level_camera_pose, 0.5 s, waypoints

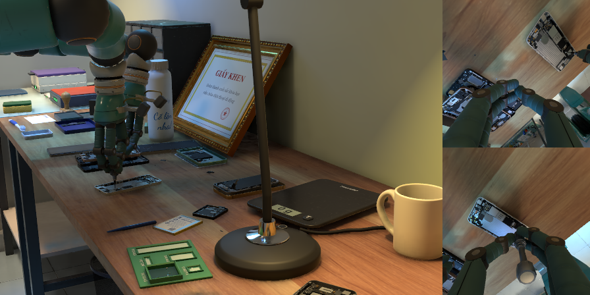R -223 334 1194, 1 100 -1, -29 0 -96, 3, tips 0 -9 145, 12 9 146, -12 13 145. L -231 335 1341, -20 95 -23, -33 -29 -90, 0, tips 0 6 145, 12 -4 146, -12 -3 146. Base. Camera 391, -1 25 97, 100 2 0
R444583548501600499471500404003t500500500i500500500m500500500 L442584585480595477467471410000t500500500i500500500m500500500 B500500500

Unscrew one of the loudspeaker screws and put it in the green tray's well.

R444584548501600500471500404000t500516492i500494497m500482492 Lt500498499i500502499m500502500
